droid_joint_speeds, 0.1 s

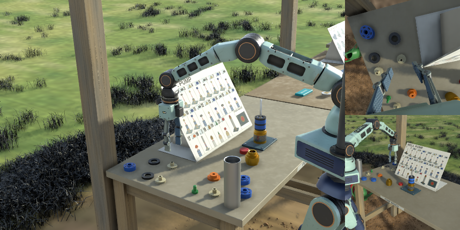R joints -37 63 -3 56 3 62 10, 566 383 913, -1 0 -100, 41 -91 0, 66. Torso joints 423. Base. Camera -872 1195 1656, 81 -46 -35, -51 -86 -4

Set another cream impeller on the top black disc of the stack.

[0.00, 0.30, 0.01, -0.22, 0.00, -0.07, 0.01, 0.52, 0.000, 0.000, 0.000, 0.00]
